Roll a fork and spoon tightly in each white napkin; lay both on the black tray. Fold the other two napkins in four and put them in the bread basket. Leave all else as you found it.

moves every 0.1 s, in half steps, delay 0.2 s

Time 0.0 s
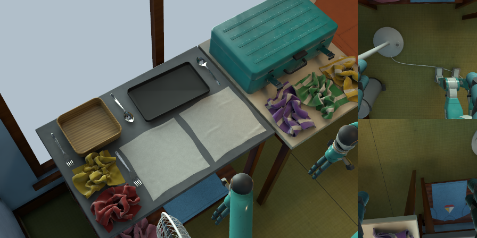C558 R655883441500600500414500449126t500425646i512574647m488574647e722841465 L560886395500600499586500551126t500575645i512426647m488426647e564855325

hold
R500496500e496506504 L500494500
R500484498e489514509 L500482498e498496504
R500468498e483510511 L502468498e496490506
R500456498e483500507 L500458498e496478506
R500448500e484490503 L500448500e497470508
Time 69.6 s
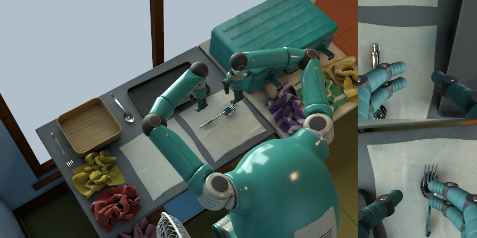C558 R568899531500600499556500417032t500473646i512522647m488522646e641850543 L529903521500600500445500583032t500527645i512477646m488478646e487846459

R482514527502500500500 L496506506t500500501i500499500m500499500
R480514527t500499501 L498506504
R480514529 L498508504
R479516533 L498508504
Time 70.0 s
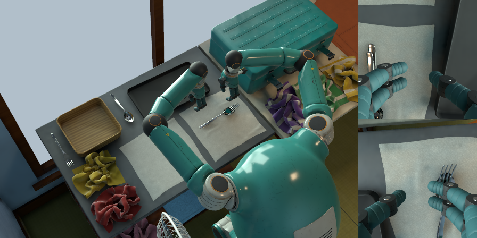C558 R564902537500600500556500417029t500476645i512522646m488522646e638852543 L529904522500600500444500583028t500524645i512479646m488479646e488847460

R482514529 L498506504
R486510523 L500504502
R491506513 L500504502
hold
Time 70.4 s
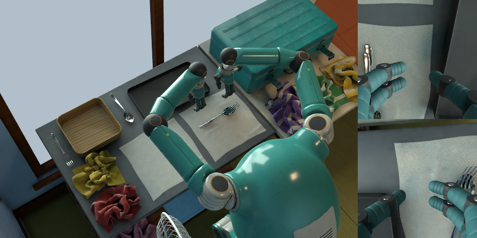C558 R560905543500600500556500417030t500476645i512523647m488523646e634854543 L528905523500600500444500583029t500524646i512478646m488478646e488848460

L500500500
hold
hold
R500512498498500498500e500498500 L500512498498500500500
R502526496 L502524494496500498500
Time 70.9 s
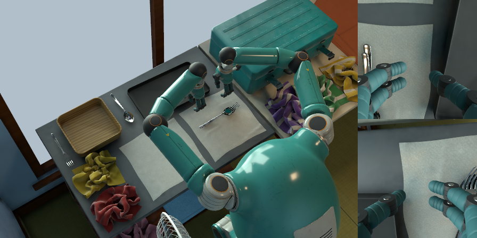C558 R559906544500600500556500417030t500476645i512523647m488523646e633854543 L528906523500600500444500583029t500524646i512478646m488478646e488848460

R502530496496502498500 L502532494496500498500
R500530498 L502530496496500498500
R500532498498500500500 L500532498
R500530498 L500530500
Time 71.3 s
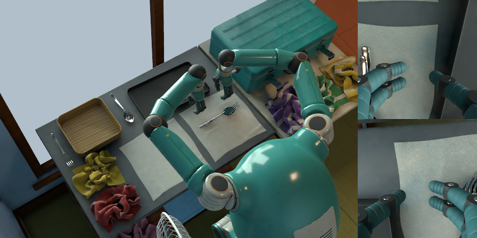C558 R560911544501600498555498416030t500476645i512523647m488523646e633855543 L529911522501600498445503583029t500524646i512478646m488478646e488850460

R500518500 L500518500
L500506500
hold
hold
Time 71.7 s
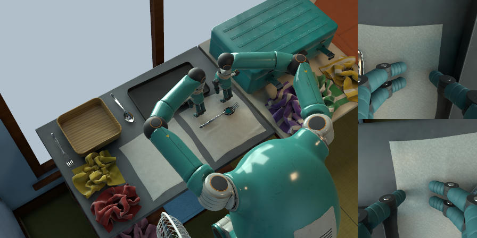C558 R560916544501600498555497417030t500476645i512523647m488523646e633858543 L529916522502600497444504583029t500524646i512478646m488478646e488854460

hold
R500502500
R500504500 L500502500
R500506500 L500506500
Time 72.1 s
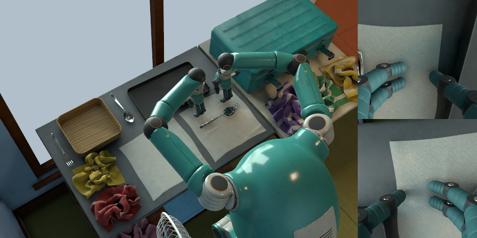C558 R560916544501600498555497417030t500476645i512523647m488523646e633859542 L529916522502600497444504583029t500524646i512478646m488478646e488854460

R500506500 L500508500
R500508498 L500508500
L500508500
hold
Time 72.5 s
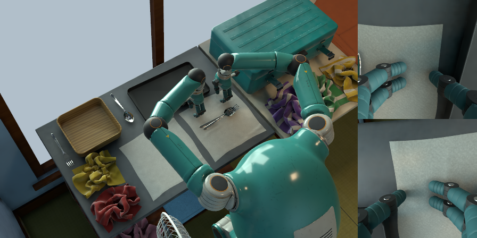C558 R560916544501600498555498417029t500476645i512523647m488523646e633859542 L529916522502600497444503583029t500524646i512478646m488478646e488854460

R502508500 L500508500
hold
Rt500499501 Lt500501500
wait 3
Rt500504500i500495500m500496500 Lt500497500i500504500m500504500
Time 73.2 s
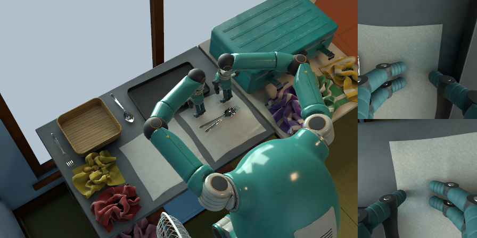C558 R560916544501600498555498417029t500476645i512523647m488523646e633859543 L529917522502600498444503583029t500524645i512478646m488478646e488854460

hold
Rt500505500m500496500 Li500504500
Rt500504500i500495500m500496500 L502508498t500497500i500504500m500504500
Rt500504500i500495500m500496500 Lt500497501i500504501m500504501
Rt500504500i500495500m500496500 Lt500497501i500504500m500504500
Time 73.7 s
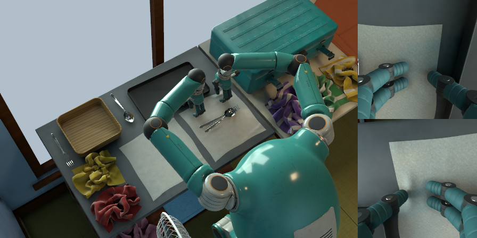C558 R560916544501600498555498417023t500480645i512519647m488520646e633859543 L529917522502600498444503583023t500521645i512481646m488481646e488854460

Rt500504500i500495500m500496500 Lt500497501i500505500m500504500
Ri500495500m500496500 Lt500496500i500505500m500505500
Rt500503501i500495500m500496500 Lt500496500i500505500m500505500
Rt500503501i500495500m500496500 L500506498t500496500i500505500m500505500
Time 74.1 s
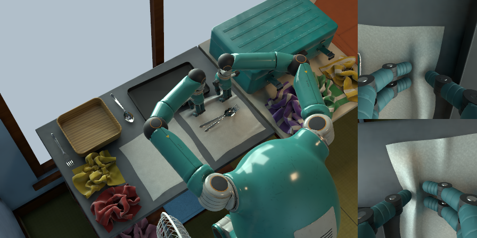C558 R560916544501600498555498417013t500484645i512514646m488515646e633859542 L529917522502600498444503583016t500518645i512485647m488485647e488854460

Rt500503501i500495500m500496500 Lt500496501i500505500m500505500
Rt500504500i500495500m500496500 L498508500t500496501i500505500m500505500
Rt500504500i500495500m500496500 Lt500496501i500505500m500505500
Rt500504500i500495500m500495500 Lt500496500i500505500m500505500
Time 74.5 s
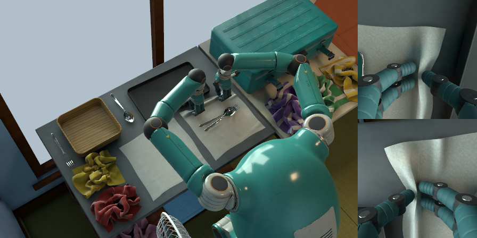C558 R560916544501600498555498417005t500488645i512509647m488511646e633859542 L529917522502600498444503583006t500514645i512490647m488490647e488854460

Rt500504500i500495500 L500508498t500495500i500505500m500505500
Ri500495500m500495500 Lt500495500i500505500m500505500
R500508500t500499500i500495500m500495500 Lm500505500
Ri500499500m500494500 Lt500492497i500507497m500507497
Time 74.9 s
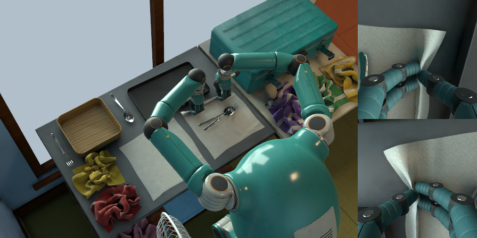C558 R560916544501600498555498417000t500492645i512505647m488507647e633859542 L529916522502600498444503583000t500509645i512495647m488495647e488854460

Rt500507497i500494497m500495497 L498508500t500482490i500515492m500515492
R500508502t500518492i500487493m500488493 Lt500473484i500522488m500522488
Rt500526486i500480489m500482489 Lt500473484i500522488m500522488
Rt500526484i500479488m500481489 Lm500522488
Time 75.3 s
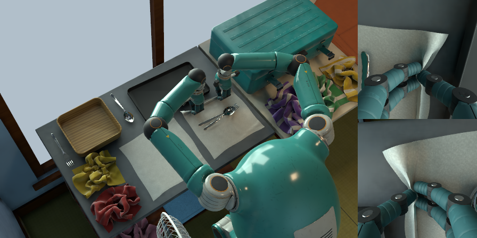C558 R560916543501600498555498417000t500490646i512504647m488503647e633859542 L529916522502600498445503583000t500508646i512497647m488497647e488854460

L498508500
Rt500525485
hold
R502508500
hold
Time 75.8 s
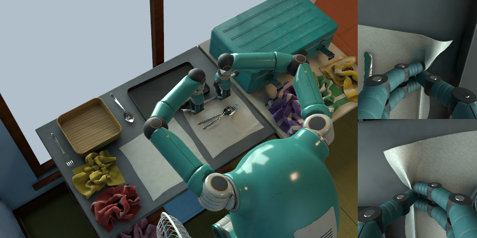C558 R559916543501600498555498417000t500493645i512503646m488503646e633859542 L529916522502600497445503583000t500506645i512498647m488497647e488854460

hold
hold
hold
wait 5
L498510500
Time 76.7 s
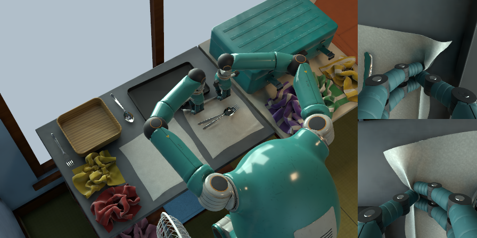C558 R559916543501600498555498417000t500493645i512503646m488503646e633859542 L529916522502600497445503583000t500506645i512498647m488497647e488854460

hold
L498508498
hold
L498508500
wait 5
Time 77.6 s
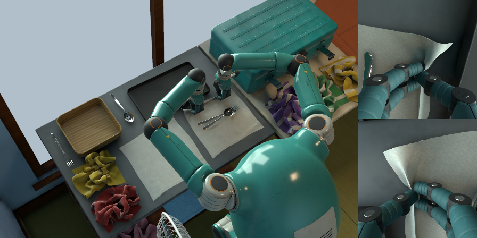C558 R559916543501600498555498417000t500493645i512503646m488503646e633859542 L529916522502600497445503583000t500506645i512498647m488497647e488854460

hold
hold
hold
hold
hold
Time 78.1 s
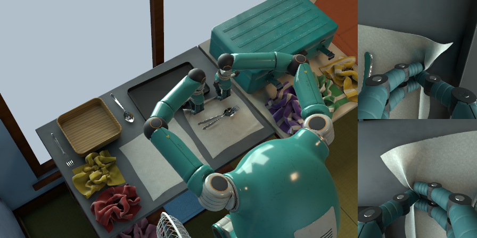C558 R559916543501600498555498417000t500493645i512503646m488503646e633859542 L529916522502600497445503583000t500506645i512498647m488497647e488854460

hold
hold
hold
hold
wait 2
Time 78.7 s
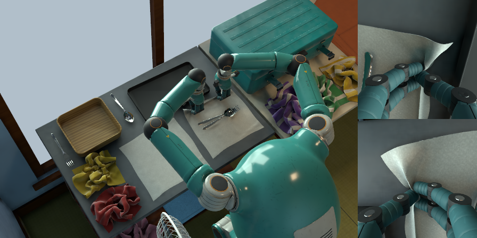C558 R559916543501600498555498417000t500493645i512503646m488503646e633859542 L529916522502600497445503583000t500506645i512498647m488497647e488854460

hold
hold
hold
hold
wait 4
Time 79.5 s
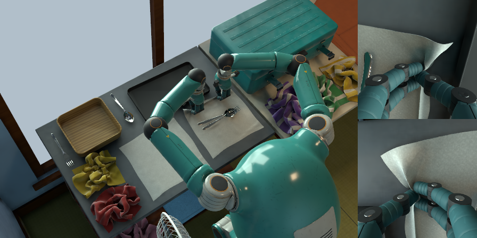C558 R559916543501600498555498417000t500493645i512503646m488503646e633859542 L529916522502600497445503583000t500506645i512498647m488497647e488854460

hold
hold
hold
hold
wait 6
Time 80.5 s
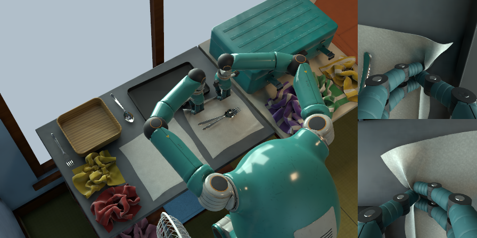C558 R559916543501600498555498417000t500493645i512503646m488503646e633859542 L529916522502600497445503583000t500506645i512498647m488497647e488854460

hold
hold
hold
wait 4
R504502500 L500502498
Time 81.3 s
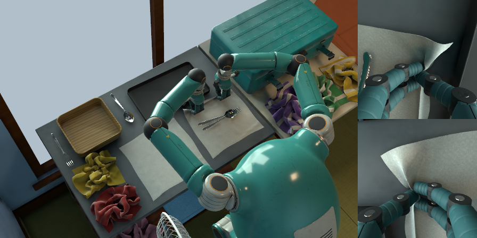C558 R559916543501600498555498417000t500493645i512503646m488503646e633859542 L529916522502600497445503583000t500506645i512498647m488497647e488854460

R504496496 L500494496
R504486494 L502484494500500502500
R504476494500500498500 L505476492
R507472492 L505474490
R505474492 L505476492
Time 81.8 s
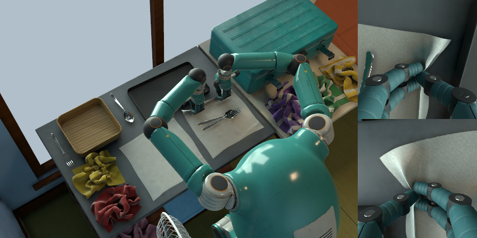C558 R560915543501600498555497417000t500493645i512503646m488503646e633858543 L530915522502600497445503583000t500506645i512498647m488497647e488853460

R502478494 L504480494
R502484496 L502484496
hold
hold
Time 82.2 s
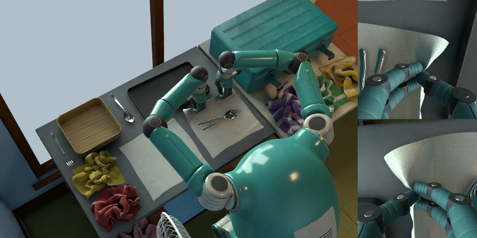C558 R561909541502600498555497417000t500493645i512503646m488503646e633856543 L531910520501600497445503583000t500506645i512498647m488497647e488850460

hold
hold
hold
hold
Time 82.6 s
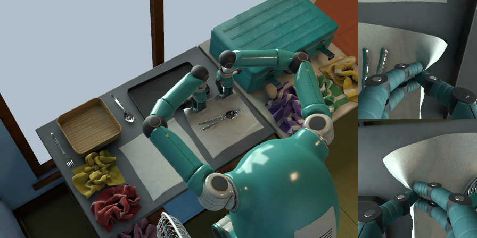C558 R561909541502600498555497417000t500493645i512503646m488503646e633855543 L531909520501600497445503583000t500506645i512498647m488497647e487850460

hold
hold
hold
hold
hold
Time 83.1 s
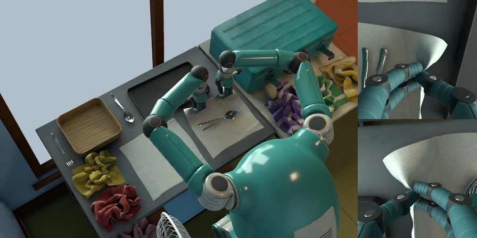C558 R561909541502600498555497417000t500493645i512503646m488503646e633855543 L531909520501600497445503583000t500506645i512498647m488497647e487850460

R504494496 L504494496502500502500
R507488490502500502500 L507488490504500502500
R509484485504500504500 L509484485504500502500
R512482481506500504500 L512482481506500502500
R512484479506500502500 L512482481506500504500
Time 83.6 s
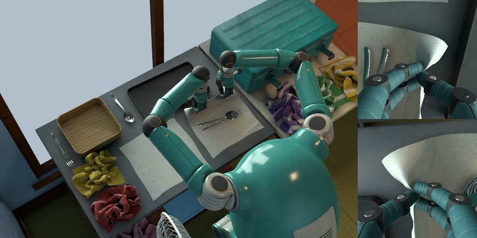C558 R562907540502600498555498417000t500493645i512503646m488503646e634855543 L532908519500600499445501583000t500506645i512498647m488497647e487849459

R514486479506500502500 L514486479506500504500
R514490479506500504500 L514490479508500505500
R514492477508500507500 L514492477510500505500
R516494475510500507500 L514492475510500505500
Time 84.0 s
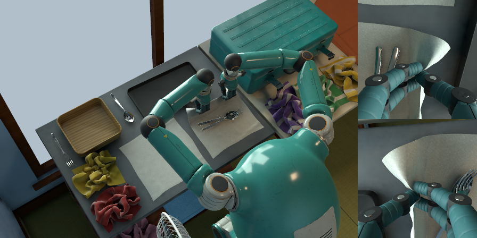C558 R564904535499600503555503417000t500493645i512503646m488503646e637853543 L534904515497600503445496583000t500506645i512498647m488497647e485847458

R516494475512500507500 L516494475510500507500
R516496475510500507500 L516496475510500507500
R516498473510500507500e520490500 L516500475510500507500
R516502475512500507500 L514502475512500507500
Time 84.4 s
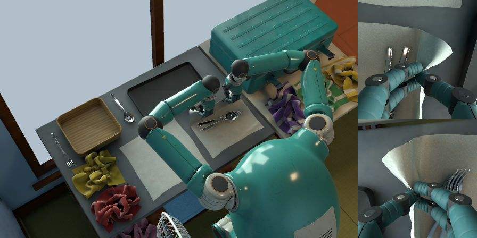C558 R567902531494599510555512417000t500493645i512503646m488503646e642852543 L537902510493599510445488583000t500506645i512498647m488497647e484845456

R514504477512500507500 L514504475511500509500
R514510477510500507500 L516510475509500509500
R514512477509500509500 L516512477510500507500
R512512481510500507500 L511512483510500505500t500476485
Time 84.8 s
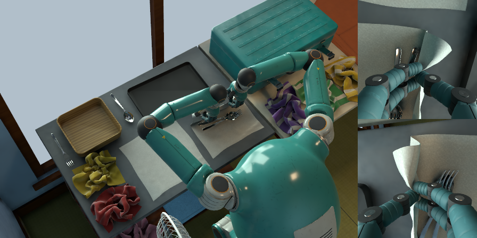C558 R570903525488598518554522419000t500493645i512503646m488503646e645851543 L540903505488597519446478581000t500506645i512498647m488497647e483843455

R509510487508500505500 L507510487508500505500
R505506492
hold
L500500500
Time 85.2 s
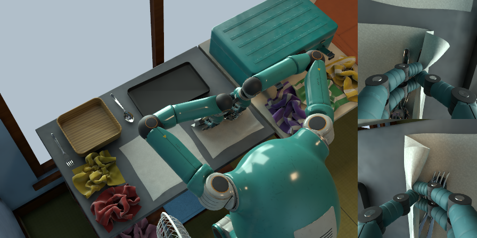C558 R572905521484595525553530421000t500493645i512503646m488503646e647852543 L543905501483595525447470579000t500506645i512498647m488497647e484844456

hold
hold
hold
hold
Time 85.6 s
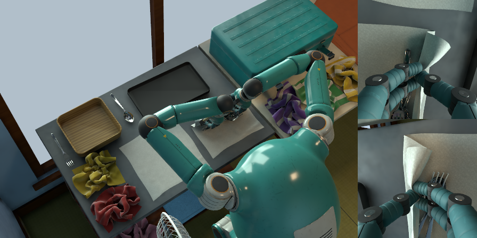C558 R573905521483595525553530421000t500493645i512503646m488503646e647852543 L543905500483595525447469579000t500506645i512498647m488497647e484844456

hold
hold
hold
hold
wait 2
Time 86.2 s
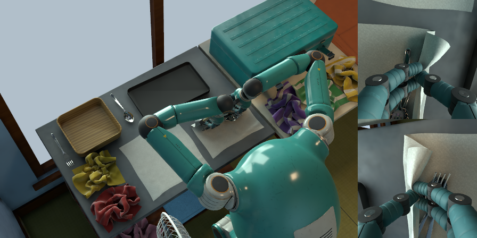C558 R573905521483595525553530421000t500493645i512503646m488503646e647852543 L543905500483595525447470579000t500506645i512498647m488497647e484844456

hold
hold
hold
hold
hold
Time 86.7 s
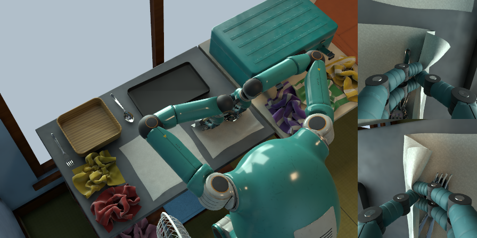C558 R573905521483595525553530421000t500493645i512503646m488503646e647852543 L543905500483595525447470579000t500506645i512498647m488497647e484844456

hold
hold
hold
hold
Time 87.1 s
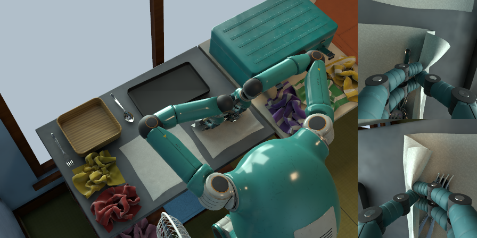C558 R573905521483595525553530421000t500493645i512503646m488503646e647852543 L543905500483595525447470579000t500506645i512498647m488497647e484844456

hold
hold
hold
hold
hold
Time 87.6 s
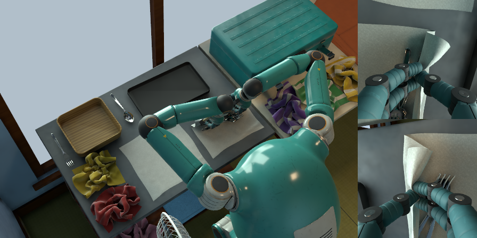C558 R573905521483595525553530421000t500493645i512503646m488503646e647852543 L543905500483595525447470579000t500506645i512498647m488497647e484844456

hold
hold
hold
hold
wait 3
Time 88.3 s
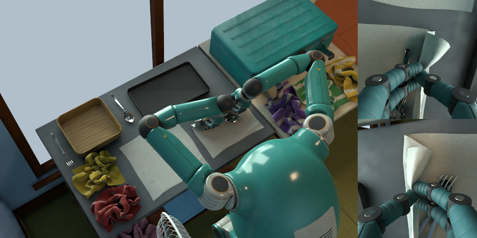C558 R573905521483595525553530421000t500493645i512503646m488503646e647852543 L543905500483595525447470579000t500506645i512498647m488497647e484844456

R505502490496500498500 L505502492496500498500
R512504481492500493500 L509504485492498495500
R516506473489500491500 L514506475489498491500e498500498
R521506467485500491500 L518506469485500489500
